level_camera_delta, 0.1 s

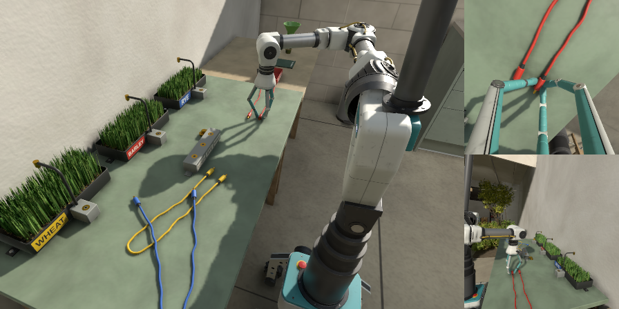R 140 656 1035, 0 100 0, 95 0 -30, 8, tips 0 -16 198, 4 7 196, -4 6 197. Base. Camera 666, 1 65 76, 100 -2 0

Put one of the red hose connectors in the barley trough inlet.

R498491500500500500497t500519493i485488492m515487492 B500500500
